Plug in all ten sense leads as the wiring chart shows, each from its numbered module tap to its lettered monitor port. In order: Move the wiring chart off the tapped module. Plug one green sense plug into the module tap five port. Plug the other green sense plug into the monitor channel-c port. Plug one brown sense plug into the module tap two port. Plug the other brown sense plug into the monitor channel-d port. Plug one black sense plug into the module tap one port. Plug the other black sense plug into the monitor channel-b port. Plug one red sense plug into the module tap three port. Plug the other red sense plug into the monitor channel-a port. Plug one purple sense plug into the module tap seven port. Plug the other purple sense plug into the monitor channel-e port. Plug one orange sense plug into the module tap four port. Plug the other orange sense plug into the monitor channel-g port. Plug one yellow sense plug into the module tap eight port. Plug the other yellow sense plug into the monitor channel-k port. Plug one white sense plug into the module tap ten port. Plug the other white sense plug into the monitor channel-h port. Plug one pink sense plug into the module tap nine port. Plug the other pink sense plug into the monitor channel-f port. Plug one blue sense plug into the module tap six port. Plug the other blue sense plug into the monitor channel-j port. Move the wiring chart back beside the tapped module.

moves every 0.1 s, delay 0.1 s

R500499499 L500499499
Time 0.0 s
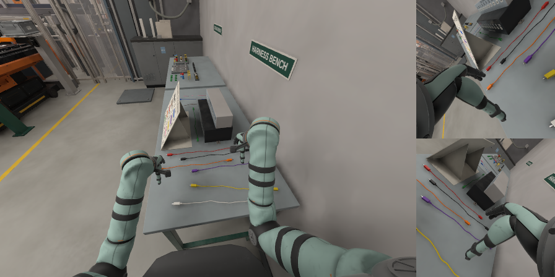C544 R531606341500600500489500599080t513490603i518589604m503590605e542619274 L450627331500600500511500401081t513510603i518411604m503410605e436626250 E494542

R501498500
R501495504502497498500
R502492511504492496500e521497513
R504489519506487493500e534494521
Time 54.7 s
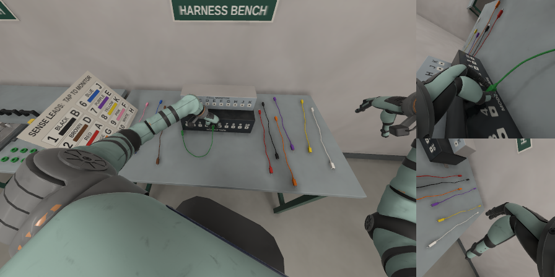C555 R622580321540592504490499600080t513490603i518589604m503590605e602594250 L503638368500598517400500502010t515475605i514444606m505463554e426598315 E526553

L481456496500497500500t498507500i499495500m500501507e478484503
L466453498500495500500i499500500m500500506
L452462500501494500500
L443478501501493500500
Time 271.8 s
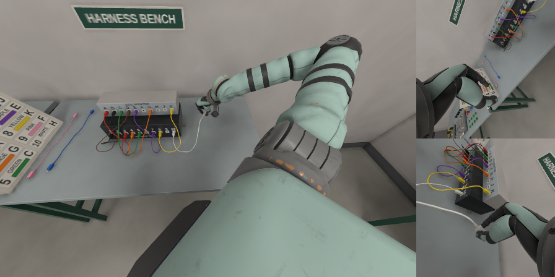C553 R491611372509598517410500543002t513528604i513547605m506537553e576542342 L354570249475597498509500400015t513480604i513441605m505464562e388537158 E451551

R436496501500482500500t501510497i502490496e461549524
R436500501500482501500t501511497i502488496
R436503501500482501500t501513496i502487495
R438507500501483501500t502514496i502487495
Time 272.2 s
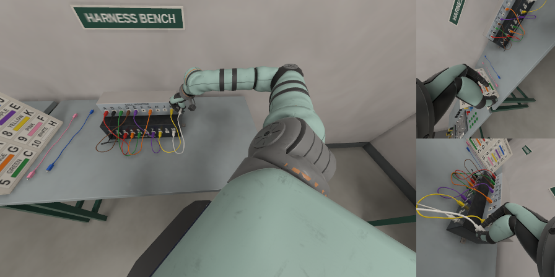C553 R458612372503598518401501513002t513528604i513547606m506537553e555561350 L354570248475597498509500400015t513480604i513441605m505464562e389537157 E451551

R443507501501484501500
R451508502501486501500
R467511504501491501500
R482512508501496501500
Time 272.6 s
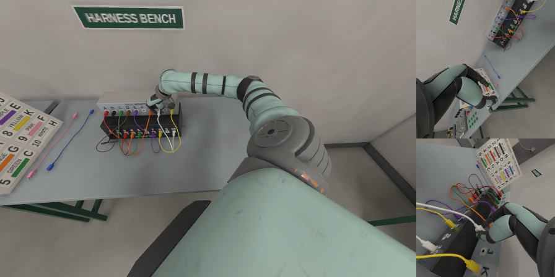C553 R439616373499598519400500494002t513528604i513547606m506537553e535569352 L354570248475597498509500400015t513480604i513441605m505464562e389537157 E451551

R494511510501498500500
R501510510
R502507506
R502503503500501501500t501511496i502489495m500501499
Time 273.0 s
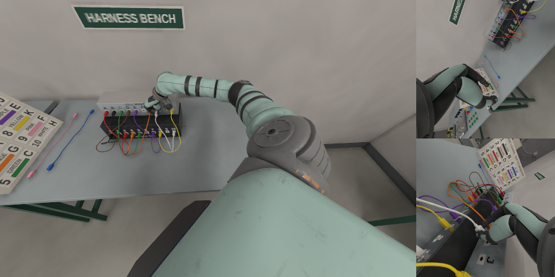C553 R438620377499598519400500493002t513528604i513547606m506537553e531572351 L354570248475597498509500400015t513480604i513441605m505464562e389537157 E451551

Rt501507498i501493498
Rt501506498i501494498m499500500
Rm500499501
Rm500499502
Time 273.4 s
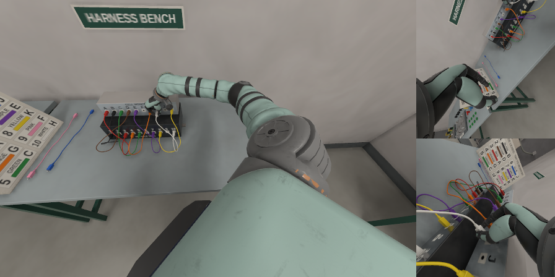C553 R438621377499598519400500494002t513527604i513548606m505537553e531572351 L354570248475597498509500400015t513480604i513441605m505464562e389537157 E451551

hold
R501499502500501500500
R501499505500502500500
R501499506500502500500
R501499506
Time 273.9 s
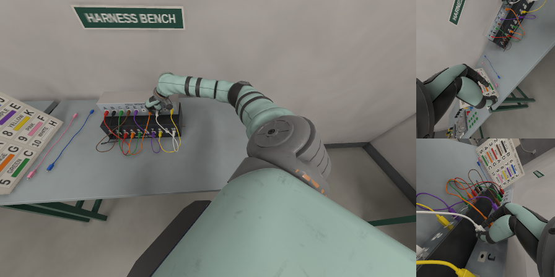C553 R438621379499598519400500496002t513527604i513547606m506537554e530572351 L354570248475597498509500400015t513480604i513441605m505464562e389537157 E451551

R501499504
Ri501492497
Rt500509498i501491497
Rt501510497i502490496m500500499
